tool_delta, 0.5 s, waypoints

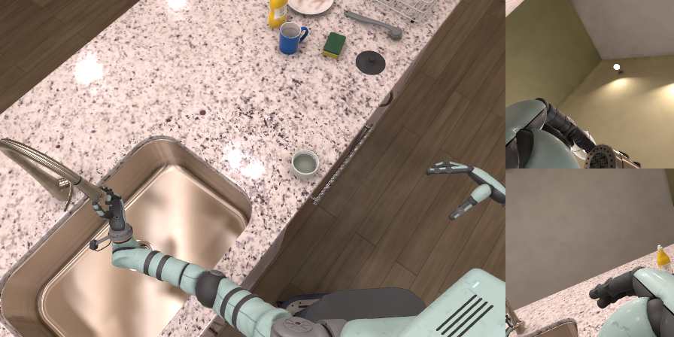R 387 736 268, -89 38 -26, -31 -8 95, 81, tips 13 -10 103, 18 89 104, 3 90 105. L -396 953 336, -26 -96 11, -19 -7 -98, 18, tips 13 -18 104, 12 -60 105, 5 -38 53. Camera 1190, 0 92 40, 100 0 0

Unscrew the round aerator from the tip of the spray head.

R500500501500500500500 L501500501500499514503t500503500i500497500m500500500
